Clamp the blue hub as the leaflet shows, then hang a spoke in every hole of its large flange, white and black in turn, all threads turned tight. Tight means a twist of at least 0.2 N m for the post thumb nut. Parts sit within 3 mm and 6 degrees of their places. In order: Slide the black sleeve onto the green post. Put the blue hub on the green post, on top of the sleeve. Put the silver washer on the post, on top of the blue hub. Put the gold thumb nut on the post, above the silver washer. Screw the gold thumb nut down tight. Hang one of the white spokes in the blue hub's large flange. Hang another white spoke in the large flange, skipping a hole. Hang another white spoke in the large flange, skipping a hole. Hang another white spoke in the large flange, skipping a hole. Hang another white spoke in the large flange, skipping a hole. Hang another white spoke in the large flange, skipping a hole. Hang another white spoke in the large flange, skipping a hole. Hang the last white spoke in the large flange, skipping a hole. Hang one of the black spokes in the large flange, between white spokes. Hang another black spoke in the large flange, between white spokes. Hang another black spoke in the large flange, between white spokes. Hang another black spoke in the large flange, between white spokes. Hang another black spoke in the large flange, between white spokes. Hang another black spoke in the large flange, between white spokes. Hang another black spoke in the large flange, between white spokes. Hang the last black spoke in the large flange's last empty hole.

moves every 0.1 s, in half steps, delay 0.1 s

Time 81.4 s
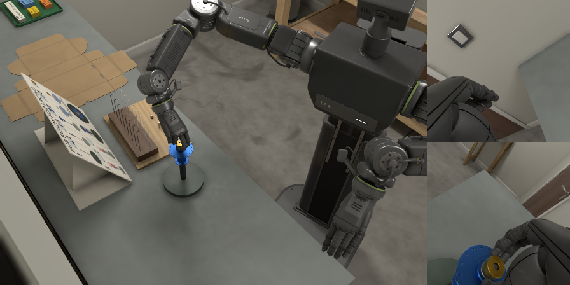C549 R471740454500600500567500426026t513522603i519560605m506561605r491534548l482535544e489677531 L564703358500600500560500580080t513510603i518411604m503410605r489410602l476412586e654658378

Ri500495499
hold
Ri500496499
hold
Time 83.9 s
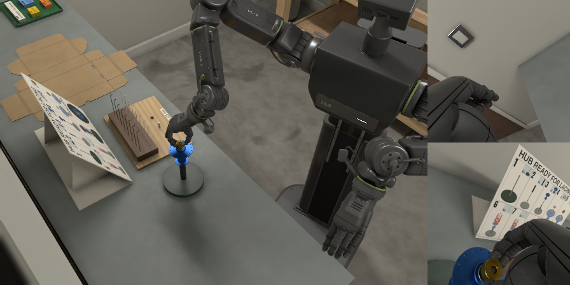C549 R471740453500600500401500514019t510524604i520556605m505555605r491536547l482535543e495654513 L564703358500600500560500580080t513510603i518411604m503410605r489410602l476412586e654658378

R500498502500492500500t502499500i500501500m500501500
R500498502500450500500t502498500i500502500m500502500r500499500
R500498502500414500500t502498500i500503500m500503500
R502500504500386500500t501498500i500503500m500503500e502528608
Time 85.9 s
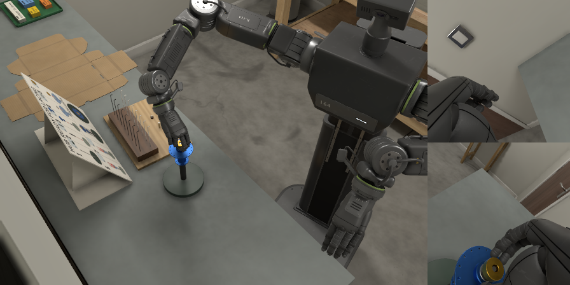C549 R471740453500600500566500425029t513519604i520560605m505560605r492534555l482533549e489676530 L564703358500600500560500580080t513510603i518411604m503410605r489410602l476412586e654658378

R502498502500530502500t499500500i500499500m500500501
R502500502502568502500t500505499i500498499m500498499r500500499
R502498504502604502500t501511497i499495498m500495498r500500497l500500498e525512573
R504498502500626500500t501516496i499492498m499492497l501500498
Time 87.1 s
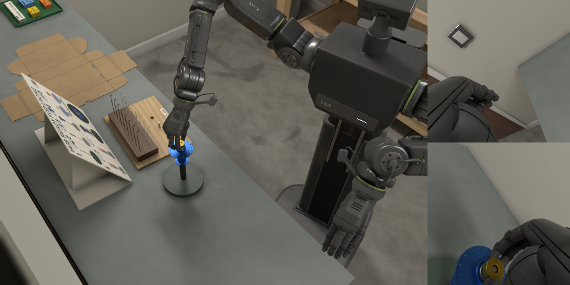C549 R472740453501600502447502415018t511525604i520555605m505555604r492534550l482533545e498658536 L564703358500600500560500580080t513510603i518411604m503410605r489410602l476412586e654658378

R500496500498624502500t504509498i499495499m500496499l500501499
R500496498498634504500t503508498m500497500r500501499l500501499e479480399
R502498498500630504500t502507498i499496499m500499500r500501499
R502498498500612504500t501505499i499497499l500501500
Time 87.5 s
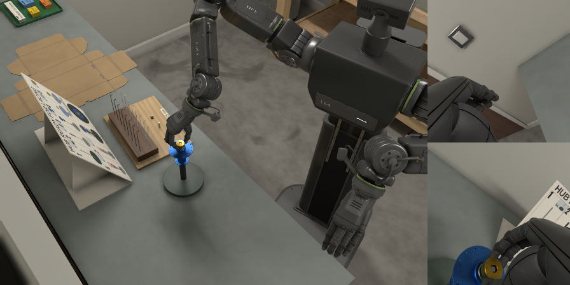C549 R471740453501600500403501474019t512523604i520555605m506554605r492535548l482534544e494657523 L564702358500600500560500580080t513510603i518411604m503410605r489410602l476412586e654658378

R502498500500590502500t502504499i499499500m500501500r500500501e503474404
R502498500500562500500t503503499r500500502l500500502
R502498502r500499503
Rt502506499
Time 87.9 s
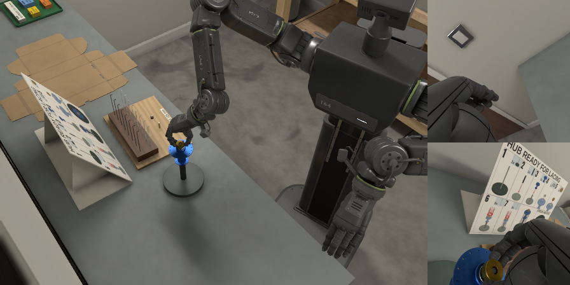C549 R471740453500600499403500523021t513522604i519555605m506556605r492535549l482534545e495654511 L564703358500600500560500580080t513510603i518411604m503410605r489410602l476412586e654658378

Rt501508498i500498499m500497499r499500500
Rt500508498i500497499r500501498l501500499
hold
Rt500505499i500498500r500500499l500500499
R502498502500492500500t500501500i500499500m500499500r500500501l499500500
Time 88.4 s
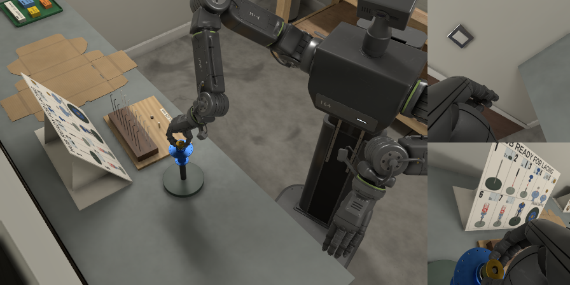C549 R471740453500600500403500526019t514524604i520555605m506556605r492535549l482534544e495654510 L564703358500600500560500580080t513510603i518411604m503410605r489410602l476412586e654658378

R502498504500480500500t500499500i500501500m500501500l499500501e502498512
R500498504500450500500t500499500i500502500m500502500r500500501l500500501
R500498504500420500500t500498500i500503500m500503500
R500498502500390500500t500498500m500503500
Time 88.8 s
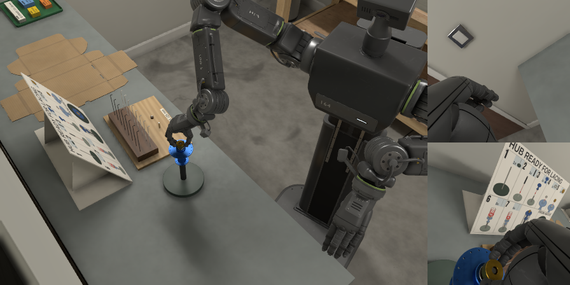C549 R471740453500600500400500502024t514521604i520557605m506558605r492535550l481534545e495654517 L564703358500600500560500580080t513510603i518411604m503410605r489410602l476412586e654658378

R502500504500368500500e508536618
R504502502500356500500t499499500
R506502502498356500500i500502500m500501500r500500502l501499502e526488557
R504498500498376502500t499499500l501499503e528462511
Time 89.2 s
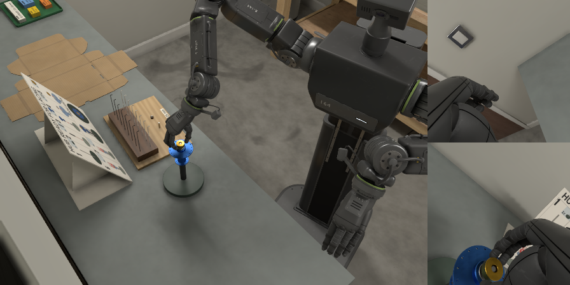C549 R472741454502600502428503431027t514520604i520559605m506560605r492535550l482534546e497658534 L564702359500600500560500580080t513510603i518411604m503410605r489410602l476412586e654658378

R498492498496402504500t499499500l500499503e512488510
R496490498494422504500r500500502e486564546
R498494498496426502500l500500501e469638575
R500498502498406500500l501500501
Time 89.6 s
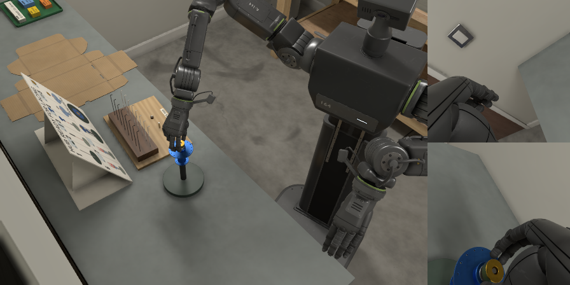C549 R471740453500600501467501406029t513519604i520560605m506561605r492535553l482533548e498658536 L564703358500600500560500580080t513510603i518411604m503410605r489410602l476412586e654658378

R500500506500380498500t500499500r500500501
R502498506500370498500l500500501
R504496500498372498500r500499501l500500501
R508494494496394500500
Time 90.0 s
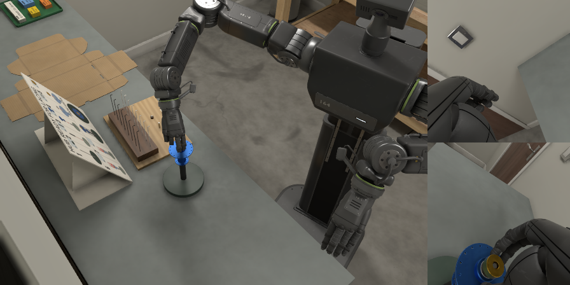C549 R471740454500600502540502408031t513518604i520562605m506561605r492535554l482533550e491678538 L563703358500600500560500580080t513510603i518411604m503410605r489410602l476412586e654658378

R508496494496418498500t500501500i500499500r500499501
Rt500504500i500501500
R504498502498490500500i500501500r500500501
R502500502500534502500t499500500i500499500
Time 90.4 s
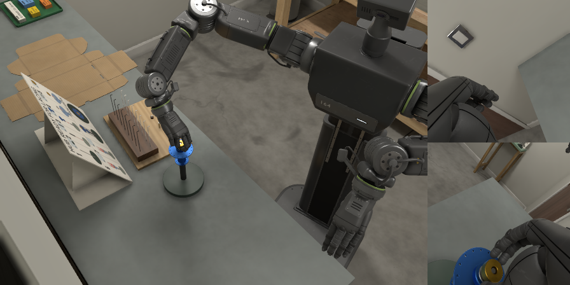C549 R471740453500600500569500427028t513520604i520561605m506561605r492534555l482533550e489677530 L564703358500600500560500580080t513510603i518411604m503410605r489410602l476412586e654658378

R502500504500570502500t500504499i500496499m499497499r500500499l500500499
R502498504500604500500t501510498i499493499m499494499r500500497l500500498
R504498502500624500500t500499500i500499500m500500501r500500501l500500501e529516575
R506496498498628500500t500497501m500501501r500500501l500500501
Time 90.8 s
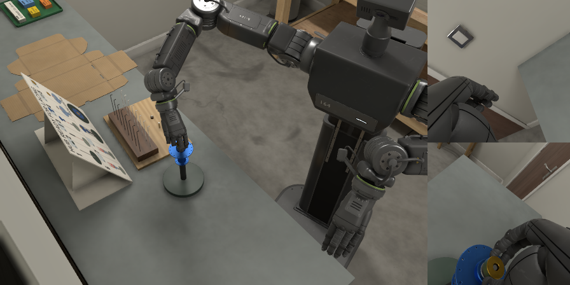C549 R471740454500600502524502403021t513525603i520559605m505559605r492534554l482533549e492680541 L564702358500600500560500580080t513510603i518411604m503410605r489410602l476412586e654658378

R504496496496622502500t500502500i499497500m500497499r500500501l501500500
R506498498496616500500t501511497i499494499m500494498r500500497l501500498e518430497
R506498500498616500500t501515495i499492498m500492497e502472488
R506496498496624500500t502514496l500500498
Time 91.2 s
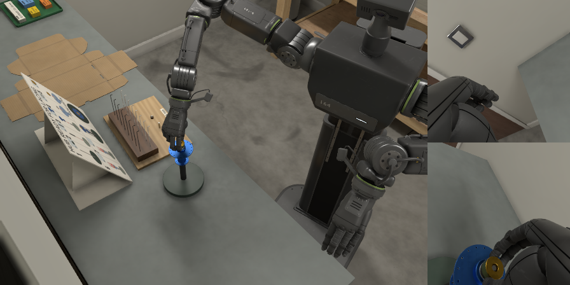C549 R471741454500600502463502407019t511525603i520557605m505556604r492534554l483533549e495672543 L564703358500600500560500580080t513510603i518411604m503410605r489410602l476412586e654658378

R502494498498634504500t504513496i499492498m500494498r500500498l500500498
R500494498498642504500r500500498e482436395
R502494498498638504500t504513496r500500498l500500498e489416364
R502496496498630504500m500496499r500500498e501410350
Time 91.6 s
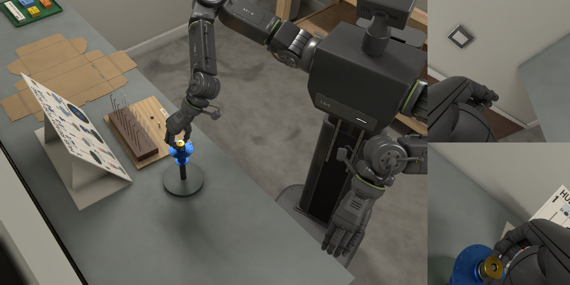C549 R471740454502600501409502459018t512525604i520556605m505554604r492534551l482533546e493668536 L564702358500600500560500580080t513510603i518411604m503410605r489410602l476412586e654658378

R502496496500608504500t503513497i499494499m500497500r500500498l500501498e511422362
R502496498500584502500t503510498i499495499m500498500l500500499
Rt501505499i500498500m500499500
R500498500500514500500t501500500i500501500m500500499r500500501l500500501
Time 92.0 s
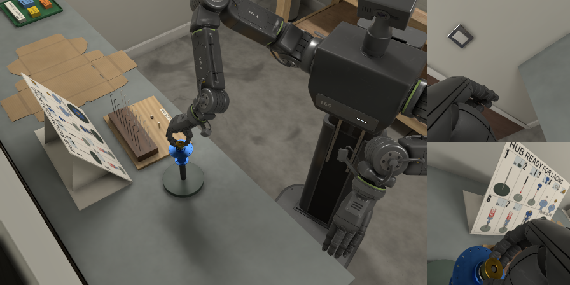C549 R472740453500600499402500521019t511524604i520556605m505555605r492534549l482533545e494655513 L564703358500600500560500580080t513510603i518411604m503410605r489410602l476412586e654658378

R500498500502472500500t501499500m500501499l500500501
R500498500502434500500t501499499i500502499m500502499
R502498502502398500500t502499500i500503500m500503500e503524596
R502498502500374500500t501499499
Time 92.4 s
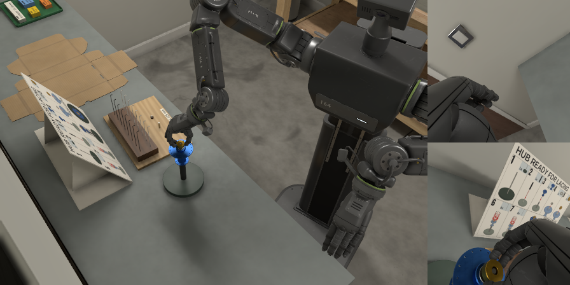C549 R471740453500600500400500500023t511521604i520557605m505556604r492534550l482533545e494655516 L564703358500600500560500580080t513510603i518411604m503410605r489410602l476412586e654658378

R504500504500358500500i500501500e516534615
R506502502500352500500
R504500502498368500500e527464523
R498494500496396502500t500499500i500501500m500501500r500500502l500500501e518468501
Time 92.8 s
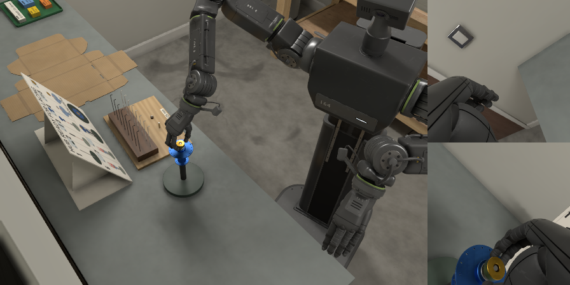C549 R472741454501600502439503421026t512520603i520560605m505559604r492534550l482533546e497658535 L564702359500600500560500580080t513510603i518411604m503410605r489410602l476412586e654658378

R496492498496418504500e495532530
R498492496496426502500l500500501e476614565
R502496500498410500500t501499501m500501501r500500502l500500501e464668563
R502498506500386498500t501499501l501499502
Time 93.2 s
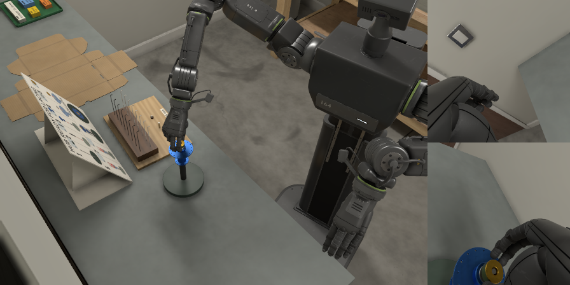C549 R471740452500600501482501402028t512519604i520560605m505559604r492533552l482533547e495670542 L564703358500600500560500580080t513510603i518411604m503410605r489410602l476412586e654658378

R500500508500374498500r500500502
R502498504498372500500
R506496496496388500500l500500501
R508496494496410498500i500499500
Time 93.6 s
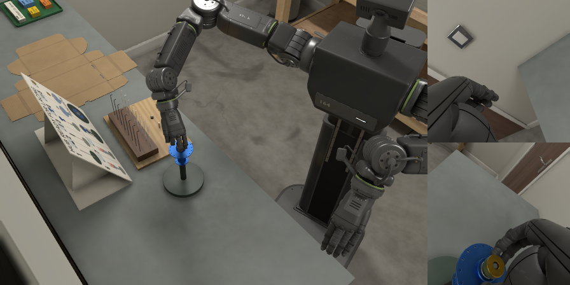C549 R471740454499600501551502414029t513519604i520561605m505560605r492533554l483532549e490678536 L563703358500600500560500580080t513510603i518411604m503410605r489410602l476412586e654658378

R506496498496440498500r500500501
R504498500498466500500t500499500l500500501
hold
hold
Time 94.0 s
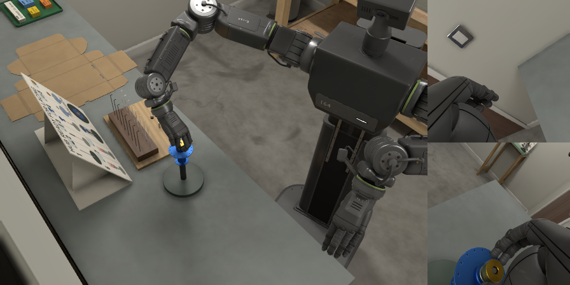C549 R471740453500600500571500430030t513518604i520561605m505560605r492533555l482532549e488677530 L564703358500600500560500580080t513510603i518411604m503410605r489410602l476412586e654658378

hold
R502498500500502500500
R502498500500508500500t500505500i500496500m500496500
R502498502500520500500
R504498502500546500500i500496500
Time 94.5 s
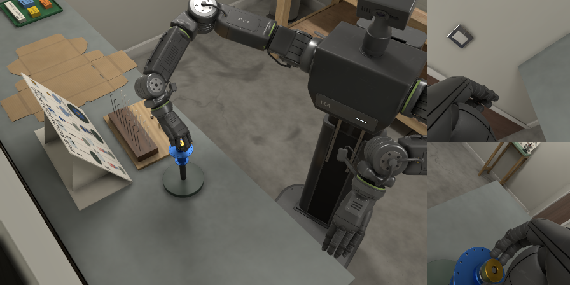C549 R471740453500600500571500430028t512519604i520560605m505559605r492533555l482532550e488676529 L564703358500600500560500580080t513510603i518411604m503410605r489410602l476412586e654658378

R502498504502576500500t500504499i500499500m500498499
R502498504502606500500t501509497i500497499m500496498r499501498l500501499
R504498502500626502500t502515495i499494498m500493497r500500497l501500498
R504498498496630502500t501513496i499493498l501500498e526522561
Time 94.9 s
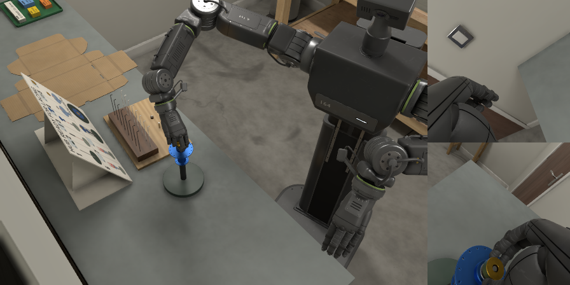C549 R471740454500600502531502405020t513525603i520557605m505557605r492534554l482533549e492680541 L564703358500600500560500580080t513510603i518411604m503410605r489410602l476412586e654658378

R504496496494626502500t501511497i499492498m500491497r500500498l501500498e521490537
R504496498496624500500r500500498l500500498e510484512
R502496498496630500500r500500498l500500498
R502496500498640502500i499494499r500500498l500500498
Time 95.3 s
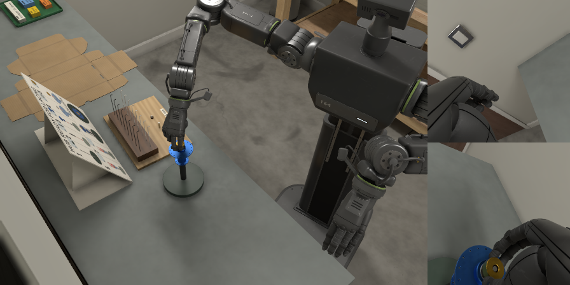C549 R472740453501600502459502409019t513525603i520556605m506556605r492534551l483533546e494679545 L564702358500600500560500580080t513510603i518411604m503410605r489410602l476412586e654658378

R500494500498646504500r500500498
R502496498498644504500e485396369
R502496496496636504500m499493498r500501498l500501499e497386346
R502498498498618504500t500511497i499496499m499495499e516388340
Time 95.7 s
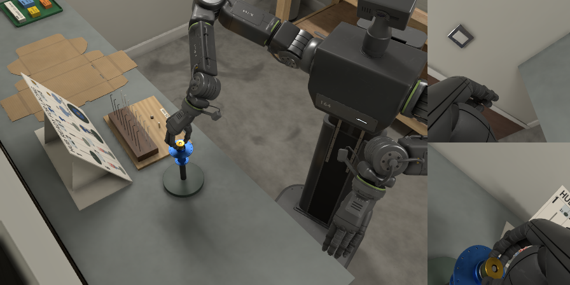C549 R472740453501600501405501469019t513524604i521555605m506556604r492533549l482533545e492664528 L564703358500600500560500580080t513510603i518411604m503410605r489410602l476412586e654658378

R500496500498596502500t500510498i499497499l500501499e523416365
R500496500500568502500t501506499i499498500m500497499
R500496502500532500500t501501500i500499500m500499500r500500501
R500498502500494500500t501500500i500501500m500501500l500499501
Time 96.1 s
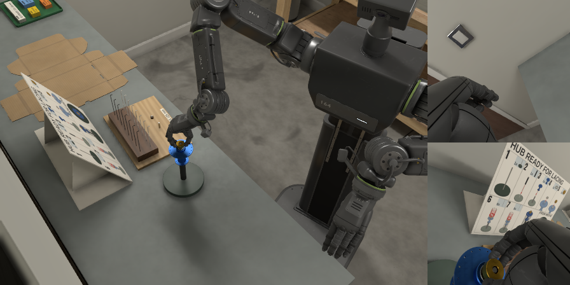C549 R472740453500600500402500521020t512524604i520555605m505556605r492534548l482534544e495653511 L564703358500600500560500580080t513510603i518411604m503410605r489410602l476412586e654658378

R500498504500452500500t501499500i500502500
R502498504500416500500t501499499i500503500m500502499
R502498504500384500500t500498500i500503500m500503500
R502500502500364500500e508538620
